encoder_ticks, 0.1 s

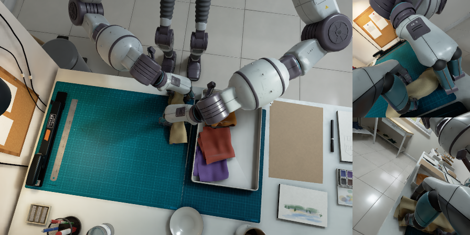R joints 49 24 -42 111 58 -81 -37, 541 38 24, 0 -1 -100, 1 100 -1, 30, tips 22 33 153, 29 82 155, 6 85 155. L joints 79 41 -75 97 84 -55 -39, 657 50 26, 0 3 -100, -8 100 3, 40, tips 22 -28 153, 30 -88 154, 6 -89 154. Torso joints 467. Base. Camera 952 77 1038, -29 -3 -96, -14 99 1
2603,2326,1565,3307,2714,1126,1623,30,22,33,153,29,82,155,6,85,155,2951,2512,1199,3154,3008,1419,1605,40,22,-28,153,30,-88,154,6,-89,154,467,0,0,2048

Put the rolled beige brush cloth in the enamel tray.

2598,2327,1564,3313,2710,1127,1627,27,22,35,152,29,82,155,6,83,154,2949,2514,1199,3162,3004,1420,1611,40,22,-28,153,30,-87,154,6,-89,154,467,0,0,2048
